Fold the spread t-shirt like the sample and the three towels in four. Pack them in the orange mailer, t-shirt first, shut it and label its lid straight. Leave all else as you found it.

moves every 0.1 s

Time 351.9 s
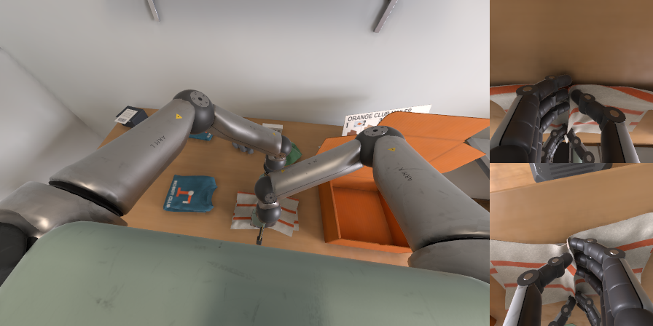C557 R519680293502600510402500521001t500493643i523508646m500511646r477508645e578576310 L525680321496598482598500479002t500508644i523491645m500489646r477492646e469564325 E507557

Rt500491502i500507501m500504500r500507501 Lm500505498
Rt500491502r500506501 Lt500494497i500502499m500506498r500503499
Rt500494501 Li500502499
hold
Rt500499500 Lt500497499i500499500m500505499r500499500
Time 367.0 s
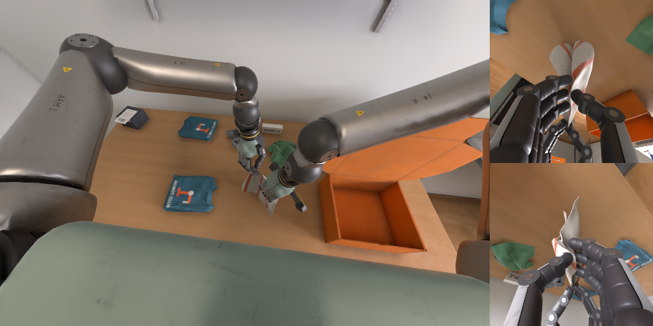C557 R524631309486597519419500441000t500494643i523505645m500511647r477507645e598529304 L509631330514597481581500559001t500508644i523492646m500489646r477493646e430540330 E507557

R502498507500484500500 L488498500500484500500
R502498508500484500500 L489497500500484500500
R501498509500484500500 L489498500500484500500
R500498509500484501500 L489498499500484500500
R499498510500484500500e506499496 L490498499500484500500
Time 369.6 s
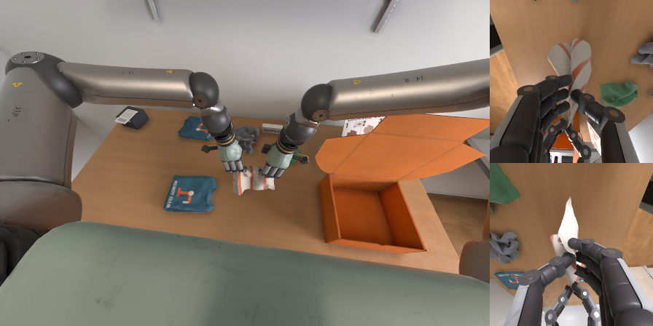C557 R521630327476597503487500401000t500494643i523504645m500512647r477506645e602530302 L495630330523597497513500599001t500508644i523492646m500489646r477492646e407545323 E507557

hold
L500499499
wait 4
B500504500
B500514500
B500528501
L495499500500500499500 B499542501
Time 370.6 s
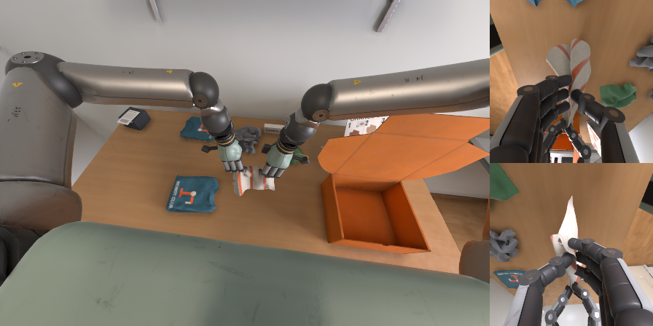C557 R520630327475597503487500401000t500494643i523504645m500512647r477506645e600530303 L494630331523597497513500599001t500508644i523492646m500489646r477492646e404545324 E507557

B499552501
L494500499 B499556501
R498499499500500499500 B500555502
R503499499 B500548502
B500539501
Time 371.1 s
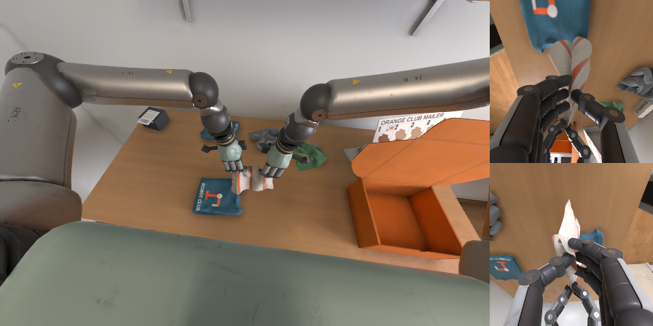C557 R522630327477597503487500401000t500494643i523504645m500512647r477506645e604530302 L496630331524597497513500599001t500508644i523492646m500489646r477492646e409545323 E507557

B499526500
B499512500
hold
hold
L501499499
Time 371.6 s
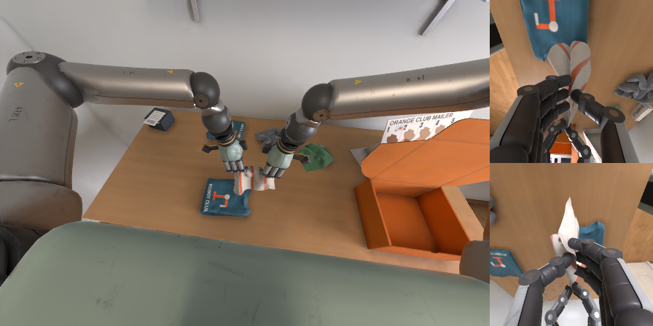C557 R522630327476597503487500401000t500494643i523504645m500512647r477506645e603530302 L496630330524597497513500599001t500508644i523492646m500489646r477492646e407545324 E507557

hold
hold
hold
hold
hold
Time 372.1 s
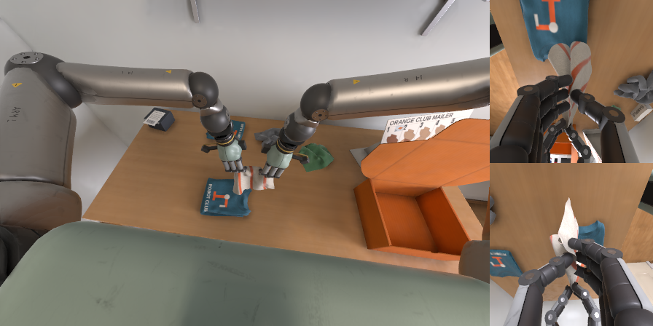C557 R521630327476597503487500401000t500494643i523504645m500512647r477506645e603530302 L495630330524597497513500599001t500508644i523492646m500489646r477492646e407545323 E507557

hold
hold
hold
hold
hold
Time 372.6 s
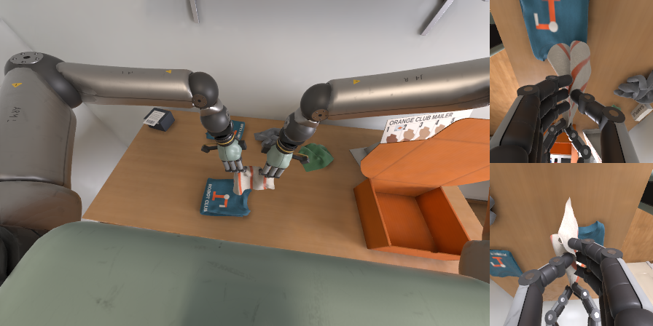C557 R521630327476597503487500401000t500494643i523504645m500512647r477506645e602530302 L495630330524597497513500599001t500508644i523492646m500489646r477492646e407545323 E507557

hold
hold
hold
hold
R497499506 L497499505
R493499513 L493499513
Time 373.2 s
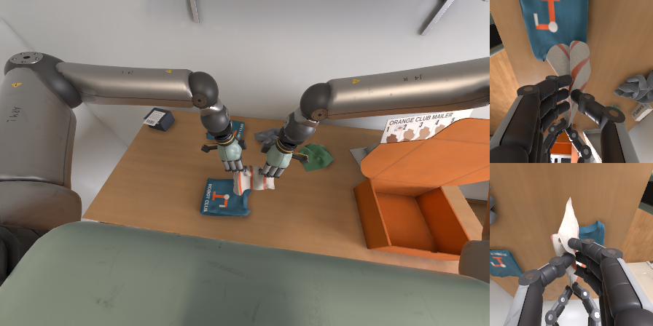C557 R521630329476597503487500401000t500494643i523504645m500512647r477506645e601530303 L495630332524597497513500599001t500508644i523492646m500489646r477492646e406545323 E507557

R490500520499500500500 L490500521499500500500
R489500526 L488500526498500501500
R487500530499500500500 L487500530
R486500532498500501500 L487500533499500501500
R486501533 L487500533499500501500
